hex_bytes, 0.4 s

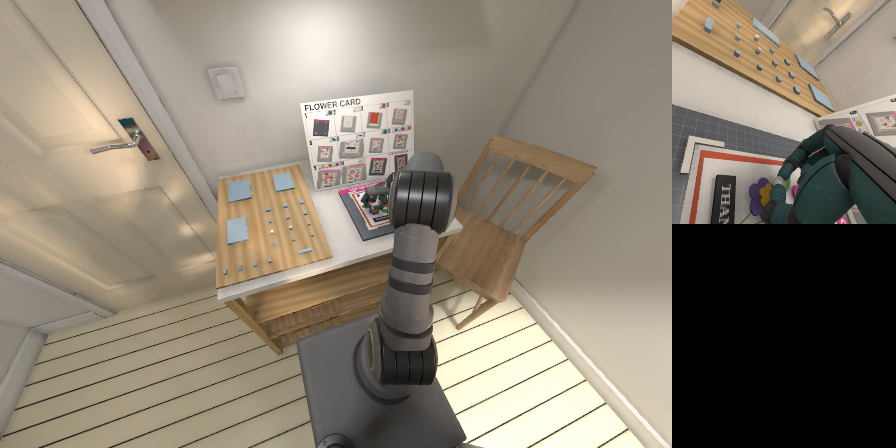R 121 548 531, -4 100 2, -93 -4 36, 2, tips 14 27 90, 16 46 91, 5 37 54. Base. Head -18 50. Camera 578, 0 77 64, 100 0 0

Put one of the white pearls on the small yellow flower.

7F37F5814800800800FEF800800800800800800800800800800800800800800
